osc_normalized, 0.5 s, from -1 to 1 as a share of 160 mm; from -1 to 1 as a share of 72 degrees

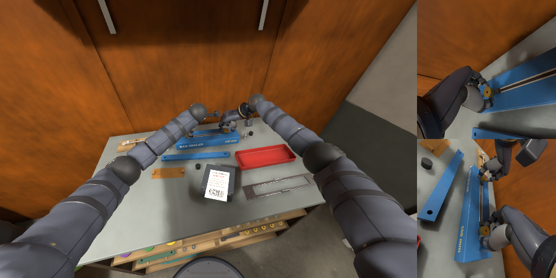R 714 -98 72, 20 0 -98, 25 97 5, 13, tips 16 28 124, 15 68 125, 7 44 66, -10 40 59, -22 40 53. L 681 107 74, -3 20 -98, -91 -41 -6, 16, tips 15 -25 124, 16 -68 126, 6 -44 65, -10 -41 58, -22 -40 53. Base. Head 0 43. Camera 133 0 548, 73 0 -68, 0 -100 0

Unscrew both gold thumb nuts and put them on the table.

[-0.002, 0.010, -0.002, -0.001, 0.001, -0.331, 0.73, -0.006, -0.006, 0.001, 0.000, 0.000, 0.000, 0.000, 0.000, 0.000, 0.000, 0.000, 0.000, 0.000, 0.000, 0.000, -0.002, -0.002, -0.001, 0.001, 0.000, -0.361, 0.64, 0.000, 0.000, 0.000, -0.007, 0.002, 0.000, 0.000, 0.001, 0.044, 0.001, 0.013, 0.028, 0.000, 0.000, 0.017, 0.000, 0.000, 0.000, 0.000, 0.000]
